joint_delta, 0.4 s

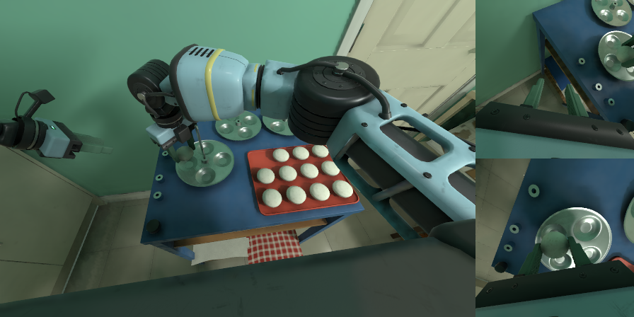R joints 126 -10 -98 60 -81 85 -156, 530 111 882, 0 -1 -100, 71 -70 1, 51. L joints 120 73 -91 106 98 -52 -15, 561 337 909, 43 -42 -80, -70 -72 0, 42. Torso joints 356. Base. Camera 206 -10 1249, 60 -8 -79, -13 -99 0

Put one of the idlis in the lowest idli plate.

R493498497497498496498496 B500500500
